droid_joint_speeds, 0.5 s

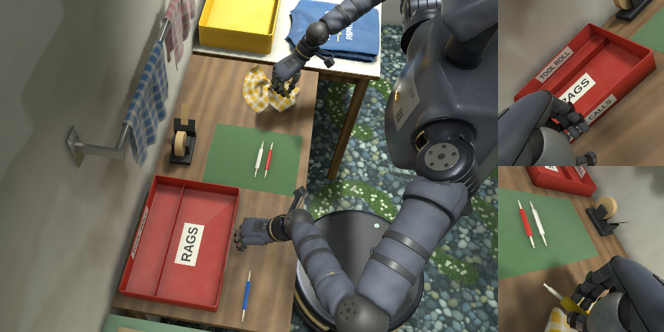R joints -15 74 -22 114 62 -27 -6, 377 -335 884, -1 1 -100, 82 58 -1, 9, tips 16 34 125, 21 58 125, 4 57 126, -13 54 121, -28 54 109. L joints 57 60 -103 119 11 -51 82, 428 213 883, 0 0 -100, -98 20 0, 25, tips 15 -26 124, 21 -67 126, 4 -67 125, -13 -68 122, -28 -70 109. Torso joints 824. Base. Camera 427 765 2099, 3 -54 -84, -99 -10 3

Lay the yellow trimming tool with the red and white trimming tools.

[0.21, -0.95, 0.01, 0.18, -1.18, -0.89, 0.80, 1.00, 0.000, 0.000, 0.000, 0.000, 0.000, 0.000, 0.000, 0.000, 0.000, 0.000, 0.000, 0.000, 0.000, 0.000, 0.000, -0.02, 0.26, 0.00, -0.14, 0.02, 0.36, -0.10, 0.73, 0.000, 0.000, 0.000, 0.000, 0.000, 0.000, 0.000, 0.000, 0.000, 0.000, 0.000, 0.000, 0.000, 0.000, 0.000, 0.000, 0.000, 0.000, 0.000]
